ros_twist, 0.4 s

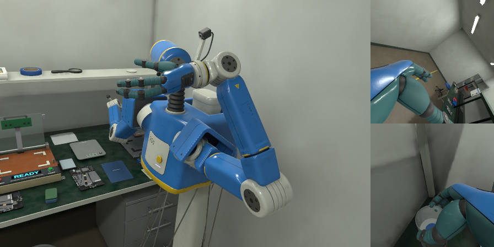R -117 -924 916, -1 -76 -65, -100 -1 3, 57, tips 15 12 124, 21 83 125, 4 84 125. L 396 305 1522, 74 -68 -1, -65 -71 26, 96, tips 15 12 123, 21 -106 124, 4 -106 125. Base. Camera 667 864 1673, -57 -73 -39, -81 57 11

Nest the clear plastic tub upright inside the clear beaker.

right_twist: {linear: {x: 0.004, y: -0.008, z: -0.020}, angular: {x: 0.17, y: 0.00, z: -0.01}}
right_gripper: {position: 0.042}
right_thumb: {thumb_x: 0.000, thumb_y: 0.000, thumb_z: 0.000}
right_index: {index_x: 0.000, index_y: 0.000, index_z: 0.000}
right_middle: {middle_x: 0.000, middle_y: 0.000, middle_z: 0.000}
left_twist: {linear: {x: 0.000, y: 0.000, z: 0.000}, angular: {x: 0.00, y: 0.00, z: 0.00}}
left_gripper: {position: 0.096}
left_thumb: {thumb_x: 0.000, thumb_y: 0.000, thumb_z: 0.000}
left_index: {index_x: 0.000, index_y: 0.000, index_z: 0.000}
left_middle: {middle_x: 0.000, middle_y: 0.000, middle_z: 0.000}
cmd_vel: {linear: {x: 0.000, y: 0.000}, angular: {z: 0.000}}
